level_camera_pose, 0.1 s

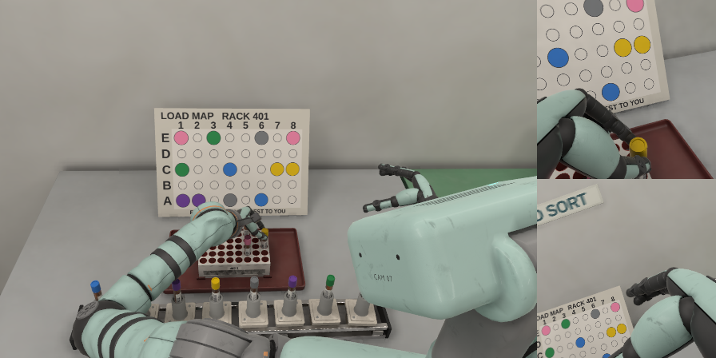R 211 492 604, -82 37 44, 41 -16 90, 81, tips 13 -10 103, 18 89 104, 3 90 105. L 22 780 776, 64 76 7, 14 -2 -99, 8, tips 12 -23 105, 13 -50 106, 6 -37 53. Camera 883, 3 62 78, 100 -5 0
R553623401418537544541484590081t500500500i500500500m500500500 L505695444564576507514498401008t500500500i500500500m500500500

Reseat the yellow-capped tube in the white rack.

L505695444564576507514498401011t501503500i500498500
